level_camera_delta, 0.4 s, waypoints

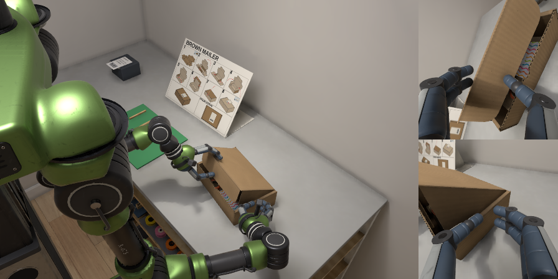R 161 950 707, 23 41 88, 97 0 -25, 17, tips 0 -17 145, 12 17 146, -12 17 146. L 19 894 836, 87 46 16, -32 78 -53, 50, tips 0 34 146, 12 -32 146, -12 -33 147. Base. Camera 1839, 0 68 73, 100 0 0

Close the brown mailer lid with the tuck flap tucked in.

R499504502499501500508t500492503i500500500m500500500 L506524502495500526501t500501500i500500500m500501500 B500500500
